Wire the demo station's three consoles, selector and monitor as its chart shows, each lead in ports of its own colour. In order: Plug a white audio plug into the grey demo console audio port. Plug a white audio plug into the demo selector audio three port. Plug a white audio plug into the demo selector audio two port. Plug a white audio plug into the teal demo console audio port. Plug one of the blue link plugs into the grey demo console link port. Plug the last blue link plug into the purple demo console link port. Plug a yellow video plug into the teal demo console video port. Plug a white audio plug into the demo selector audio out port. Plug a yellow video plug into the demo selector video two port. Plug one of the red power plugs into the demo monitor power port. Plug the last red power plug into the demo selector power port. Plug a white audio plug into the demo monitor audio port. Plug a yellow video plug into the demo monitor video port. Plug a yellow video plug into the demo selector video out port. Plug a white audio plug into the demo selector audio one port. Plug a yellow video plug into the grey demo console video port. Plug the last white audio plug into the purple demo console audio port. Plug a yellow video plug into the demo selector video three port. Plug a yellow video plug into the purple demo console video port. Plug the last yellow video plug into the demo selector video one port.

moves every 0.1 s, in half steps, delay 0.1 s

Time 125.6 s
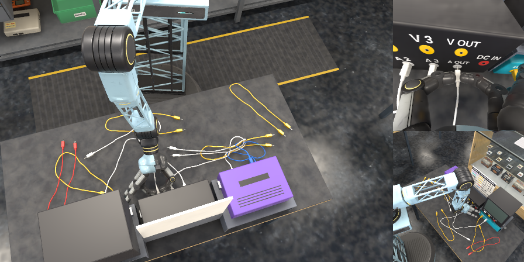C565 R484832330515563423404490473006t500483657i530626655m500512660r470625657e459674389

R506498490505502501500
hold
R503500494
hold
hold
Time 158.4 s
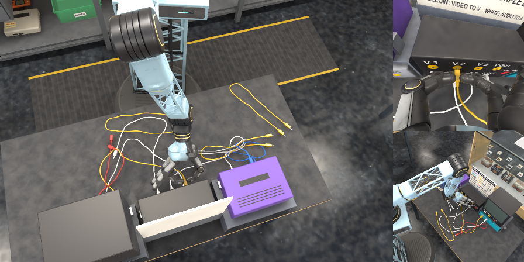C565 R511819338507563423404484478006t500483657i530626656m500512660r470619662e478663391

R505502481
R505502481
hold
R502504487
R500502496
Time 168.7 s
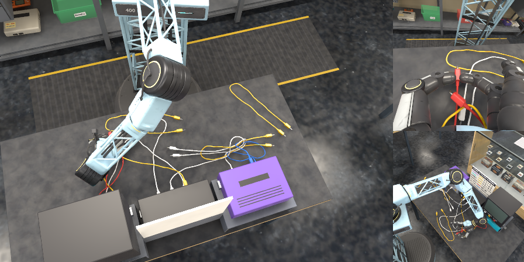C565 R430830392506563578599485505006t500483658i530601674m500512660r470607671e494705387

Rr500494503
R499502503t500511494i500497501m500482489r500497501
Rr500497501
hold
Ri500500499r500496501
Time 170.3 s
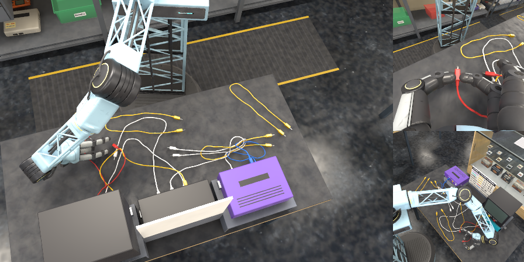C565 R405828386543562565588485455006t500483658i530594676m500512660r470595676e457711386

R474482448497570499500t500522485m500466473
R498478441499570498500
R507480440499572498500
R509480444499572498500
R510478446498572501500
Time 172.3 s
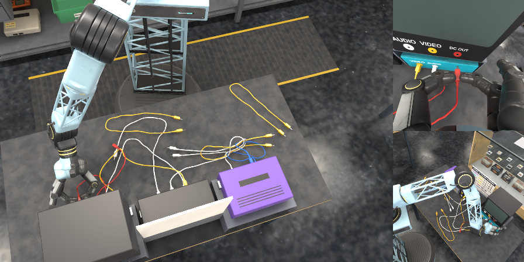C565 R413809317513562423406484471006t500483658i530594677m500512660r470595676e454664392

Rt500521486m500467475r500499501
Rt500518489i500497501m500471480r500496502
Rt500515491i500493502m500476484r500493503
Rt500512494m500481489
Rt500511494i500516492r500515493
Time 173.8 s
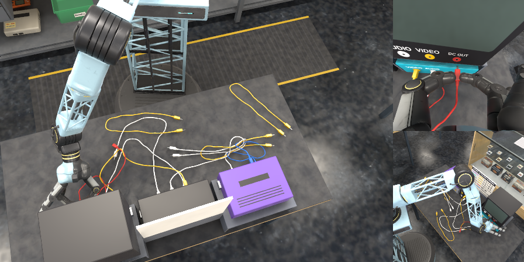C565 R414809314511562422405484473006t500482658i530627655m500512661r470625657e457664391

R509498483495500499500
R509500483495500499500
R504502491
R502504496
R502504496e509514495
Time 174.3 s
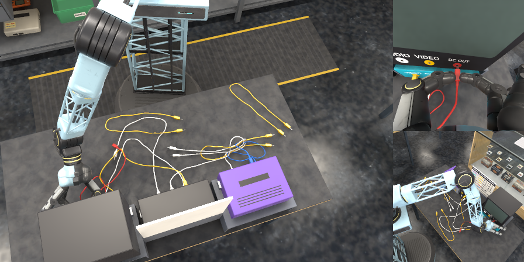C565 R416809310512559420405483474006t500482658i530627655m500512661r470626656e457666391

R503502494
R503498494
hold
R501498497
hold
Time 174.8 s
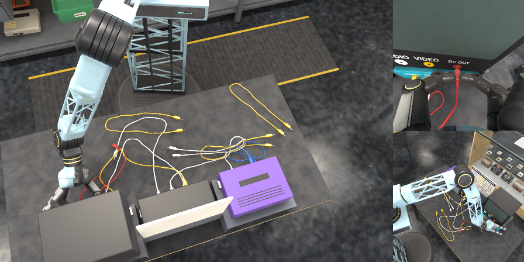C565 R416809309512560421405484474006t500482658i530627655m500512661r470626656e458666391

R501500497
Rt500502499i500498502m500496498r500499501
Rt500507497i500494506m500488494r500496503
R501502495t500513493i500493506m500480487r500493506
Rt500519489i500493506m500471479r500492507
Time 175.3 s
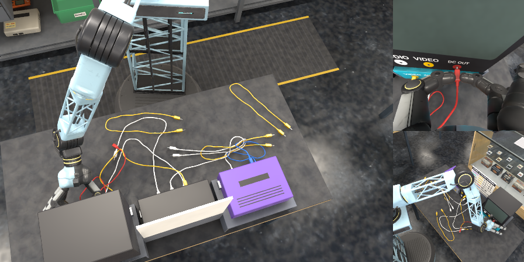C565 R416809309512560421405484474007t500482658i530624658m500512661r470623659e458666391

Rt500521487i500492506m500469476r500492506
Rt500523486i500492506m500467474r500492506
Ri500492506r500492506
Ri500492505r500492505
Ri500492505m500466474r500492505
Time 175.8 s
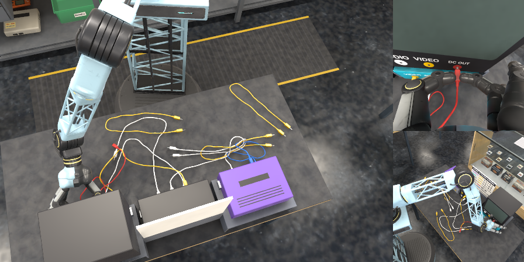C565 R416809309512560421405484474006t500483658i530612667m500512660r470612668e458666391

Ri500492505
Ri500492505r500494503
Ri500492505r500494503
hold
Rr500494503
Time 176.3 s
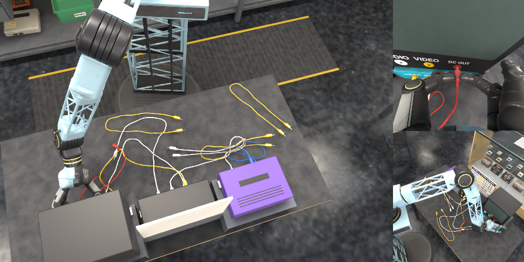C565 R416809309512560421405484474006t500483658i530600674m500512660r470601673e458666391

hold
hold
Ri500515490r500517490
Ri500520487r500520488
Ri500520487r500520487
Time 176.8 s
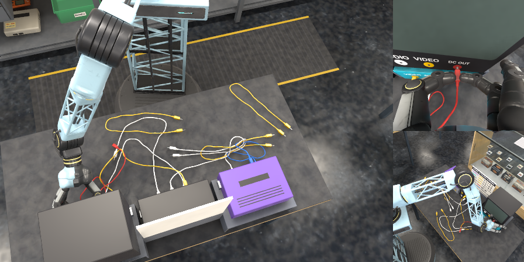C565 R416809309512560421405484474006t500483658i530605672m500512660r470605672e458666391

Ri500517487r500517486
hold
Ri500506494
hold
hold
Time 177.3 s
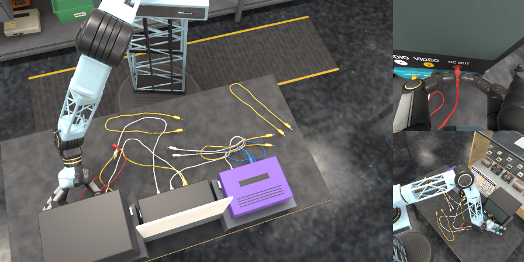C565 R416809309512560421405484474006t500483658i530625657m500512660r470626656e458666391

hold
R502500492
R505500488
R506502483
R505502481
R507504480
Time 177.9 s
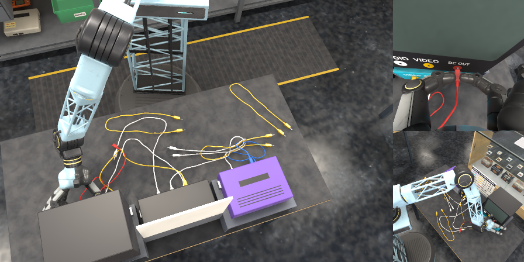C565 R416809308512560421405484474006t500483658i530626655m500512660r470626655e458666391

R506504478
hold
R504502486
R505500485
R505498485
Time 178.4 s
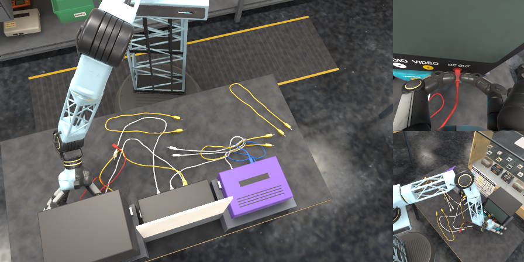C565 R417809307512560421405484474006t500483658i530626655m500512660r470626655e458667391

R505500485
R504504486
R502504492
R500504496
R500502500
R499502503
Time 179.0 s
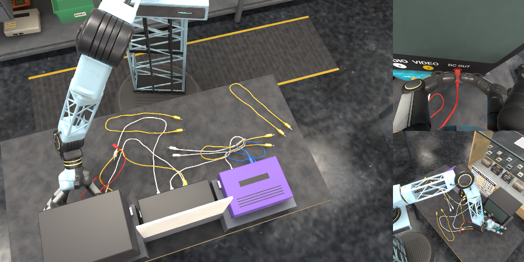C565 R417809307512560421405484474006t500483658i530626655m500512660r470626655e458666391

R499502503
hold
hold
R499502503t500512494m500481489
R499502503499502498500t500500499m500499500
R499502503499500498500t500499500m500500501
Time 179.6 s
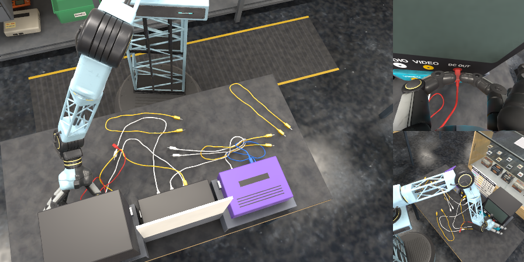C565 R417809307512559420405484474006t500483658i530626655m500512661r470626655e458666391

R499502503m500501500
Rt500499500
R499500505500502500500m500501499
R497490515t500495499m500505499e513498499
R499478531501506502500t500492499i500499501m500510499r500499501e518484503
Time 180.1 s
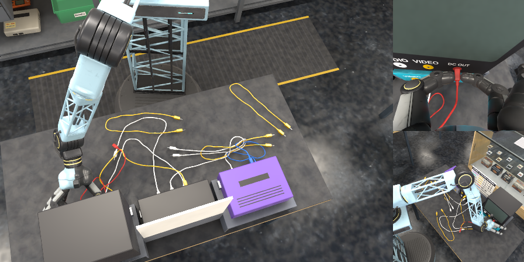C565 R417809308511559420405484475011t500480658i530626655m500514661r470626655e457666391

R506474550501526502500t500490499m500511499e541468506
R515478565500544500500t500495500m500507500e570462508
R522490566500552500500t500499500r500499501e591478505
R523502559501554502500e604494504
R523510551503554501500i500500501e609506504
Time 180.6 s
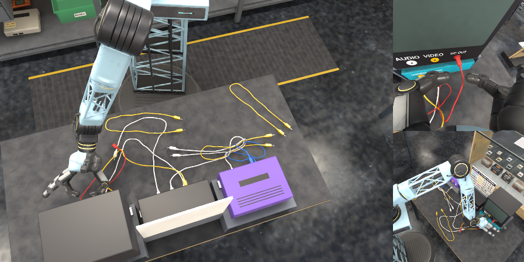C565 R419804322486560421401484505029t500473657i530625656m500524660r470625656e470657393

R523510547503552501500e612512506
R521508543501552502500
R520510539501550502500
R520510535501548502500
R517508534501546502500
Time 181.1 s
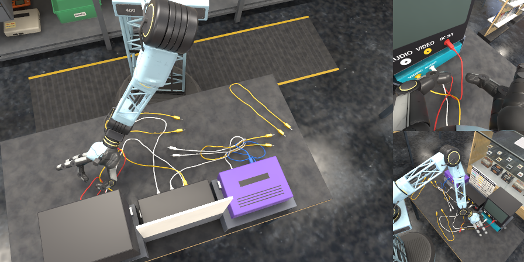C565 R423806333453561436414485548028t500473657i530625657m500524660r470625656e497658395

R515506530501542502500e614544524
R514506524501532502500e602546524
R510506517501526502500e589550522
R507506517501526502500e589552525
R507506519501526502500e593564529
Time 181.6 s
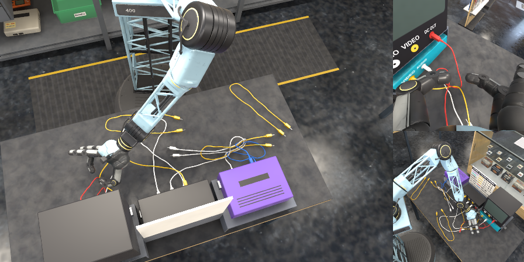C565 R426807340436561453433484572028t500473657i530625657m500524660r470625656e521665401

R508504518500524500500e606580538
R506502515500520500500e593580536
R504502511501516502500e567564528
R503504510500512500500e546554519
R503506510500510500500e507524500
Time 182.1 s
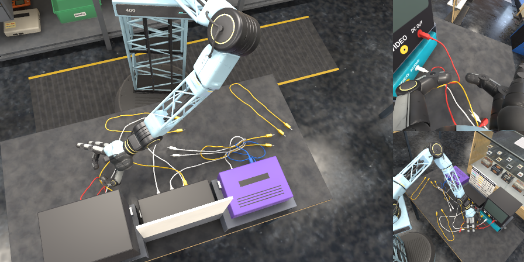C565 R428808343428561466447484584028t500473657i530625657m500524660r470625656e541677408

R503504510498510501500e458478476
R500504512500512500500e433450465
R498502513500512500500e431452466
R503502512500512500500e435462468
R504502511500512500500e443468473
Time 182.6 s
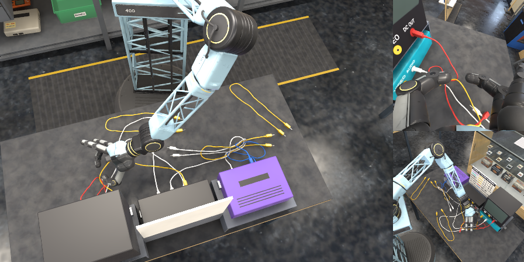C565 R429809345425561473456484588028t500473657i530625657m500524660r470625656e538675407

R503502510500512500500e449476476
R503502510500512500500e453482479
R504502511499516498500e447480477
R510506524499534498500e417478465
R514508536500552500500e397480458
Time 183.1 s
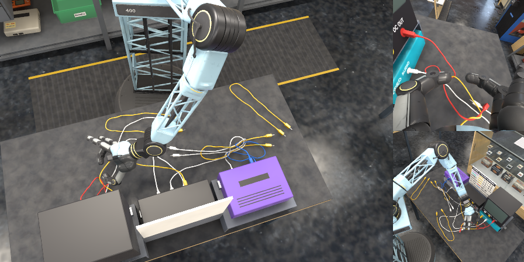C565 R430809348422561484469485594028t500473657i530625657m500524660r470625656e528668403

R516510544502564499500e400498459
R519512549501568497500
R521512552501568497500
R519512556501568497500
R518518563501568497500
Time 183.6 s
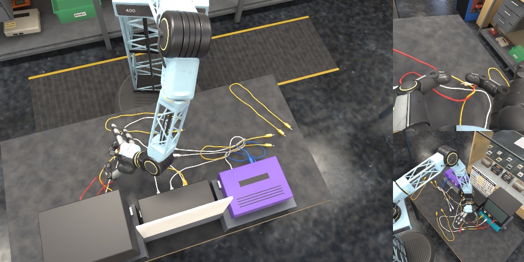C565 R435812362427562529525486596028t500473657i530625657m500524660r470625656e506666395

R516524567502564499500e434540474
R504532555502548499500e435544476
R494538538502530499500e434542478
R492528521500514500500e451532484
R493512508500506500500e474520492
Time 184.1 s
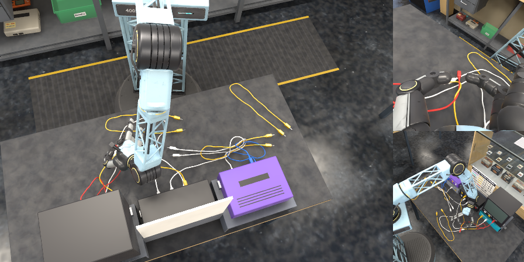C565 R438819375446562557562485577028t500473657i530625657m500524660r470625656e490672390

R499502503e491514496
hold
hold
hold
hold
R498500501
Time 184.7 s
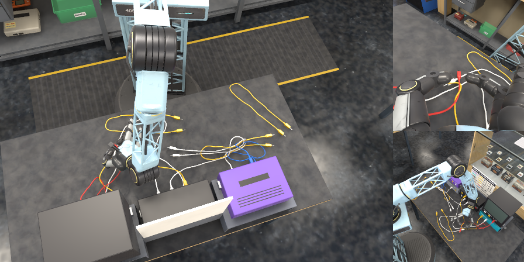C565 R437820376446562557564485576028t500473657i530625657m500524660r470625656e487673389

hold
hold
hold
R497522515485498483500e444476500
R495544526471496466500e392448505
R490550531468496461500e369452509
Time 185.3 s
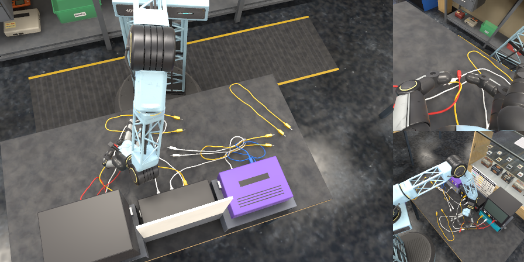C565 R438822376449566555562485577028t500473657i530625657m500524660r470625656e483670389

R496548528473498465500e376474510
R504542519484498477500e419500503
R503534512e463522496
R501522506
hold
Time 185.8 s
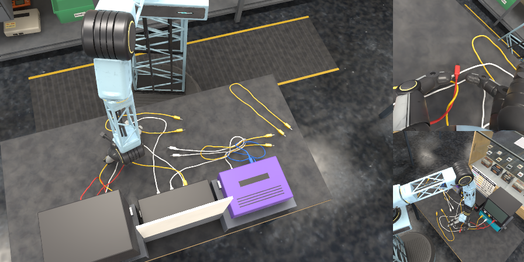C565 R437834382465585540557486581028t500473657i530625657m500524660r470625656e461664391

hold
hold
R503504501513502518500
R503508498527504535500
R510514497530504540500e552610474
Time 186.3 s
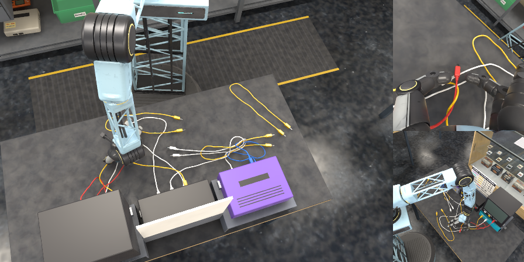C565 R436835382462582542558485580028t500473657i530625657m500524660r470625656e463667390

R505512497526502533500e530606480
R498508501517502520500t500500501
hold
Rt500498502
R500506504
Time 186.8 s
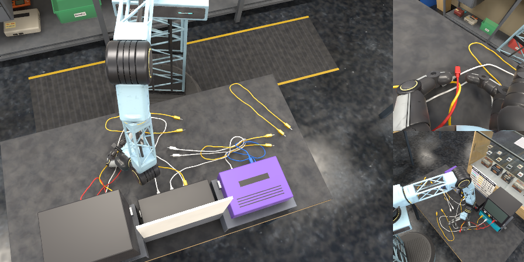C565 R437836381447562557564485576026t500475656i530625657m500524660r470625656e471684386

R500506504499500498500t500497502
R499504505488502484500t500497503
R497500506475504468500
R494498506469506463500t500497503
R494496506469506463500
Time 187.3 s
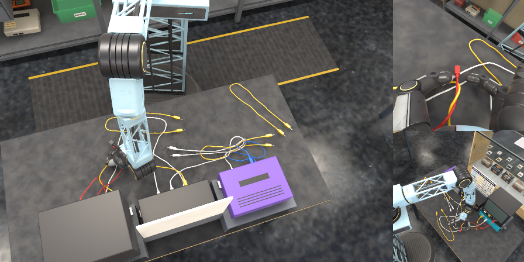C565 R437836381454573551563486576027t500474657i530625657m500524660r470625656e465676388

R496492505470506464500
R494490506476506470500
R496492505486504480500t500500499
Rt500501498
R501502502499500498500
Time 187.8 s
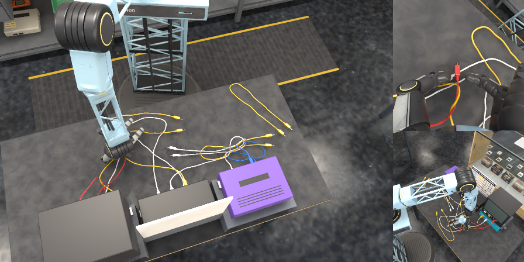C565 R437834382478592533563487577029t500472660i530625657m500524660r470625656e446660395

R499502503t500501499
R498502504502500503500t500502500m500498500
R499504503517498518500t500505500m500495500
R503508501533494536500
R506508499534492538500t500504500m500495500
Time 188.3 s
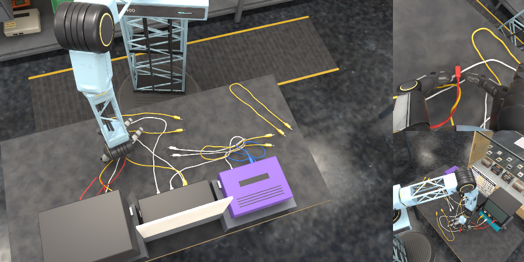C565 R436835382474589537563486576025t500474658i530625657m500523660r470625656e448663393

R500504504510498513500t500503500m500495500
R487500510484502484500t500503500m500495500
R482500513471506471500t500503500m500495500e426450525
R490504511471506471500t500504500m500495500
R498510504482502481500t500504500m500495500
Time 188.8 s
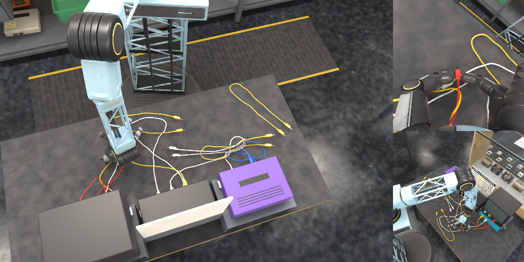C565 R435836383471587540563486576013t500479658i530625657m500515660r470625656e451665392

R499514503t500505500m500495500
Rt500505499m500498500
Rt500504497i500498502m500492496r500498502
R499504503t500511492i500495504m500479486r500496504
Rt500519486i500493506m500469475r500493506
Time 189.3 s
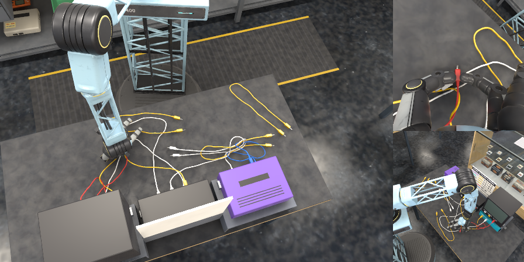C565 R435837383479592533563487577006t500483659i530625657m500512661r470624657e445662394

Rt500520485i500493506m500468474r500492506
R499502503t500521485i500492506m500466474r500492506
R499494503i500492506r500492506
R499486503i500492506r500492505
R499474503t500520486i500492505m500468476r500492505
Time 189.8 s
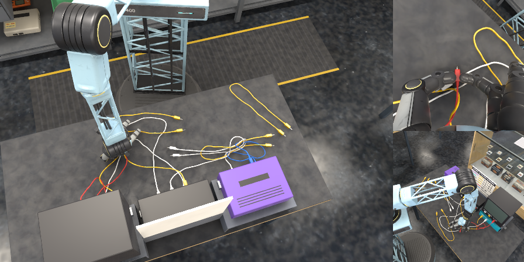C565 R435837383479592533563487577005t500483658i530613666m500512660r470614665e444662394

R498466501t500517489i500492505m500473481r500492505
R498462501t500514491i500492505m500477485r500492505
R499466503t500511493i500492504m500482489r500492505
R501480502i500495503m500483489r500491504
R501494502i500498501r500492504
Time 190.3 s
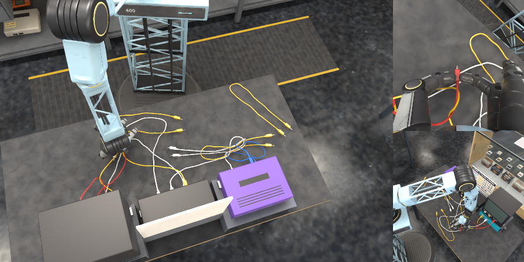C565 R435828383479592533563487577005t500483659i530602674m500511660r470602673e444654398

Ri500499500r500494503
Ri500500499
hold
Ri500497501
Ri500495502r500501499
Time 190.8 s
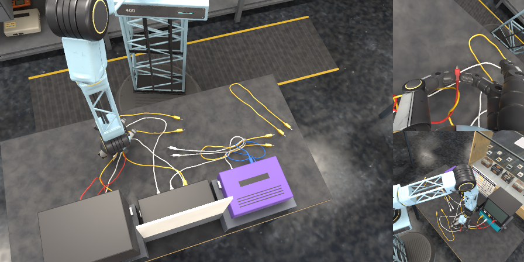C565 R435828383479592533563487577005t500483659i530599674m500511660r470594677e443653398

R502502503
hold
hold
R502498499
R508490490500498500500
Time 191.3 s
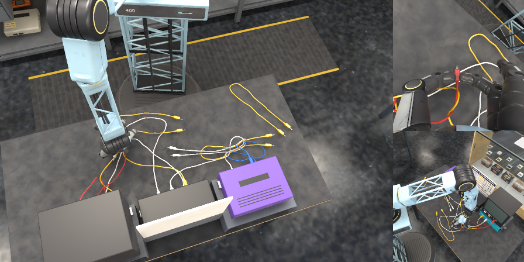C565 R435828383479592533563487577005t500483659i530594676m500511660r470594676e444653398

R517484478501490502500
R532488463503468505500
R540496453505446509500
R544500453506434510500m500481488e602520477
R539500459504432514500t500514491m500478485e610518482
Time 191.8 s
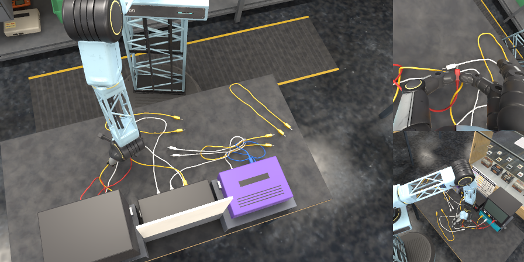C565 R442825374467590528539486591005t500483659i530594676m500511660r470595676e453653396

R537500464502430515500t500517489m500474482e610514489
R532500467499430514500t500519487m500471479e608512495
R531500470499430514500t500521486m500468477e614510501
R531500473496432514500t500523484m500466473
R525502476495438512500
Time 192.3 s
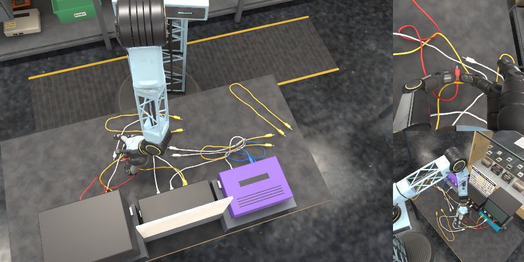C565 R450825363446584501479485597005t500483659i530594676m500511661r470595676e481654394

R520500479494444510500t500524483m500465472
R518502483494448510500
R515502486493454508500e582526514
R514500487493458508500e554522510
R512500488494460506500e502512496
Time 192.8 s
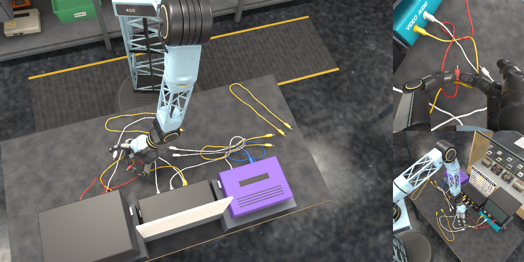C565 R455824356446579471437485577005t500483659i530594676m500511661r470595676e507656399

R511500487494458506500e449508481
R510502482491454505500e415506473
R514502480491452505500e401512472
R518500476490448503500e400516475
R517498474488444503500e416520479
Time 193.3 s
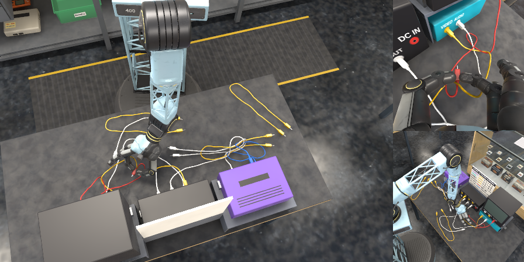C565 R460824350458574447413483546005t500483659i530594676m500511661r470595676e495657395

R518500471487442501500
R521502469488442500500
R519504466488442500500
R515506459487442498500
R514506452489444497500e433532488
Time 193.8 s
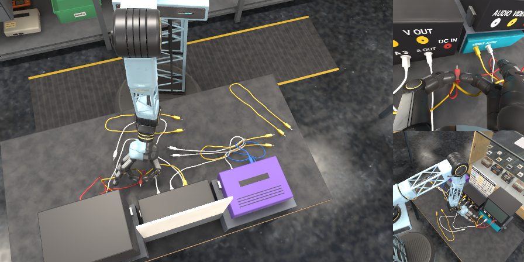C565 R466824340490567427402483498005t500483659i530594676m500511661r470595676e478661392

R513506455492460498500
R510506466494478497500
R506504483
R500502496
Rt500521485i500498501m500468476r500498501
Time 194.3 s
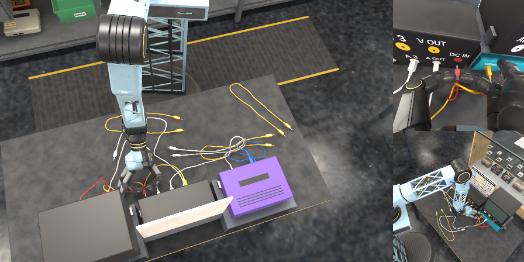C565 R470825331510563423405483474005t500483659i530594676m500511661r470595676e468666390

Rt500518488i500494503m500472481r500493503
Rt500517489i500508496m500475483r500509496
Ri500521489r500520489
hold
Ri500520487r500520487
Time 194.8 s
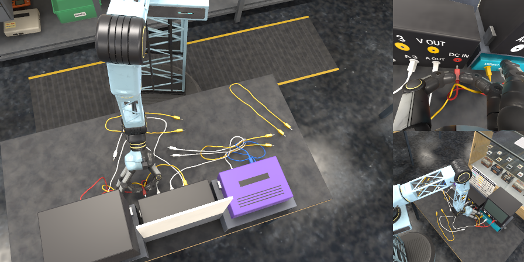C565 R470825331510563423405484474005t500483659i530606671m500511661r470605671e468666390

Ri500517487r500516488
Rr500513489
hold
hold
hold
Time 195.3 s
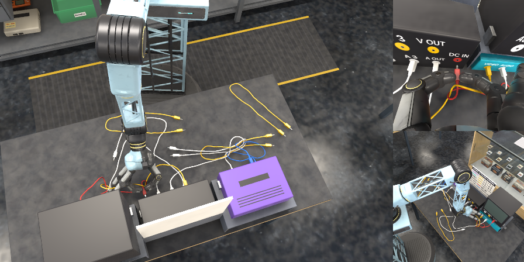C565 R470825331510563423405484474005t500483659i530625656m500511661r470625656e468666390

hold
R502498492
R503496482
R503498482
R503502489
R503506494
